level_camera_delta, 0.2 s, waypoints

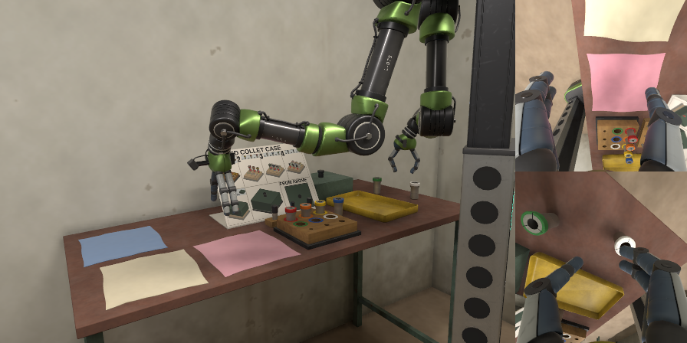R 618 345 1601, -1 100 0, 92 1 -39, 52, tips 0 -35 145, 12 34 146, -12 34 146. L -109 281 980, 0 100 0, -40 0 92, 126, tips 0 75 145, 12 -74 147, -12 -74 147. Base. Camera 474, -1 20 98, 100 4 0

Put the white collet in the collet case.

R537526481500513499501t500500500i500500500m500500500 L500500500 B500500500
